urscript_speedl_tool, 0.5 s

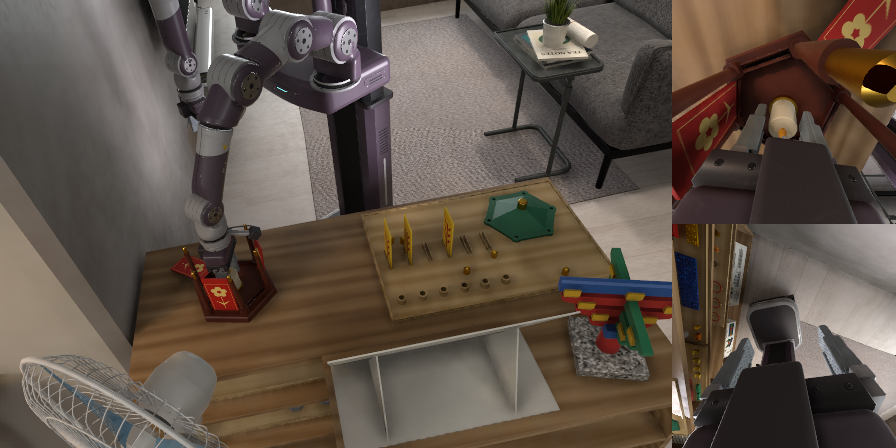R -466 826 1260, 0 100 0, -64 -1 77, 94. L -350 937 803, 0 100 -1, 5 1 100, 50. Base. Camera 996, -7 70 71, 100 10 0

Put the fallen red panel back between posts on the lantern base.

speedl(in_tool([0.000, 0.000, 0.000, 0.00, 0.00, 0.00]), a=5) # right
rq_move(0) # right
speedl(in_tool([-0.001, -0.002, -0.110, 0.00, 0.00, 0.00]), a=5) # left
rq_move(120) # left
set_base([0.000, 0.000, 0.000])
